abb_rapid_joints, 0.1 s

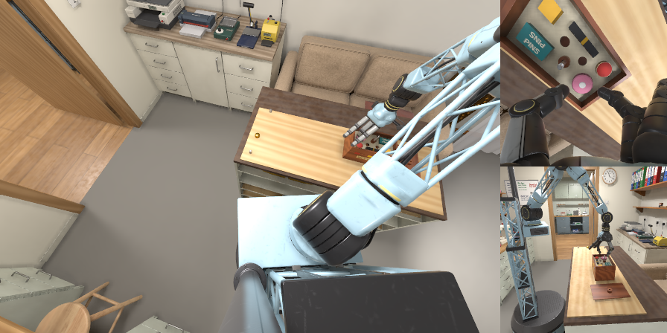R joints 53 43 15 105 -17 36 -142, 545 -421 160, -2 3 -100, -42 91 3, 51, tips 0 -38 176, 30 125 157, 0 36 178, -30 120 161. Torso joints 663. Camera 1 200 952, 43 -2 -90, -5 -100 0
MoveAbsJ [52.9,43.4,15.4,105.3,-17.3,35.6,-142.0], vmax, fine, tool0;
g_MoveTo 51.2;
Set_thumb [0.0,-38.3,175.5];
Set_index [30.3,124.7,157.0];
Set_middle [0.0,36.2,178.2];
Set_ring [-30.3,119.9,161.2];
Set_torso [662.9];

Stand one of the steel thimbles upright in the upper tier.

MoveAbsJ [52.6,42.4,15.5,106.7,-16.8,34.6,-140.8], vmax, fine, tool0;
g_MoveTo 47.4;
Set_thumb [0.0,-35.3,175.5];
Set_index [30.3,124.3,157.3];
Set_middle [0.0,32.2,178.2];
Set_ring [-30.3,124.5,156.9];
